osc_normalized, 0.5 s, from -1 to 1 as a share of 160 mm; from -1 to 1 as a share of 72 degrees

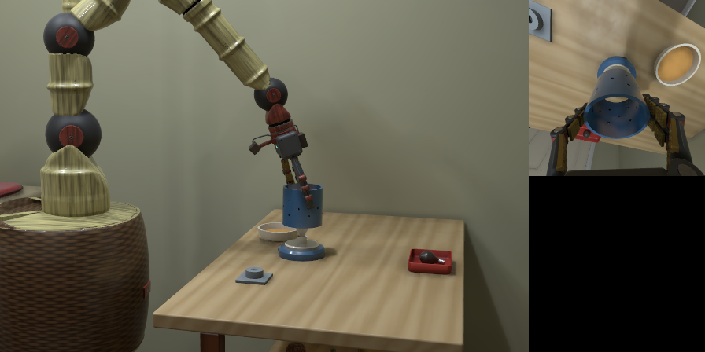R 575 138 1024, 31 7 -95, -25 97 0, 99. Camera 636 -1709 1404, -9 98 -17, 100 9 0

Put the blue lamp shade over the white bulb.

[-0.003, 0.000, -0.308, 0.000, 0.000, 0.000, -0.39]
